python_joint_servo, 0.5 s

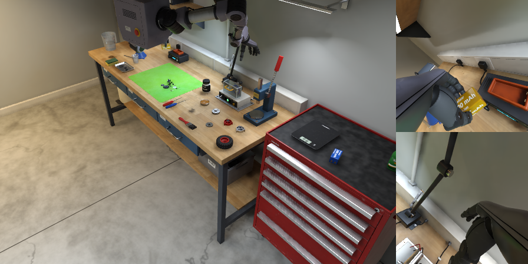R joints -43 117 121 20 -28 99, 487 -386 309, 0 0 -100, 100 0 0, 96, tips 15 -12 123, 26 105 124, 5 106 125, -16 106 122, -40 102 103. L joints 15 17 81 -12 -74 53, 533 477 143, 0 0 -100, -60 -80 0, 33, tips 15 -22 124, 23 -70 125, 5 -69 125, -13 -68 122, -32 -65 110. Torso joints 726. Base. Camera -1053 -1469 1152, 56 56 -61, 69 -72 -3
right.servo_j([-0.746, 2.041, 2.111, 0.350, -0.483, 1.734])
right.gripper.move(0.096)
right.move_thumb(0.015, -0.012, 0.123)
right.move_index(0.026, 0.105, 0.124)
right.move_middle(0.005, 0.106, 0.125)
right.move_ring(-0.016, 0.106, 0.122)
right.move_little(-0.040, 0.102, 0.103)
left.servo_j([0.268, 0.302, 1.419, -0.214, -1.286, 0.923])
left.gripper.move(0.033)
left.move_thumb(0.015, -0.022, 0.124)
left.move_index(0.023, -0.070, 0.125)
left.move_middle(0.005, -0.069, 0.125)
left.move_ring(-0.013, -0.068, 0.122)
left.move_little(-0.032, -0.065, 0.110)
torso.move(0.726)
base.move(0.000, 0.000, 0.000)

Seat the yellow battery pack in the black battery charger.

right.servo_j([-0.746, 2.041, 2.111, 0.348, -0.483, 1.737])
left.servo_j([0.334, 0.343, 1.386, 0.196, -1.093, 0.219])
left.gripper.move(0.018)
left.move_thumb(0.017, -0.047, 0.117)
left.move_index(0.022, -0.055, 0.121)
left.move_middle(0.005, -0.062, 0.123)
left.move_ring(-0.013, -0.065, 0.121)
left.move_little(-0.032, -0.066, 0.110)
